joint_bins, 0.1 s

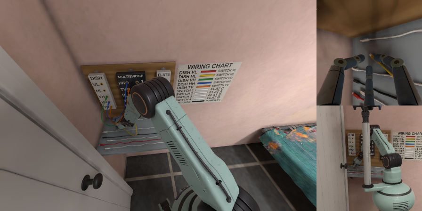R joints -18 44 100 151 15 16, 622 246 884, 60 35 -72, -61 -38 -70, 26, tips 0 -21 147, 18 11 147, -19 11 147. Torso joints 288. Base. Head -25 43. Camera 47 175 1544, 66 -31 -69, -42 -91 0

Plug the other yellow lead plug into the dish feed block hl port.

129 130 128 131 132 125 48 128 128 128 128 128 128 128 128 128 128 128 128 128 128 128
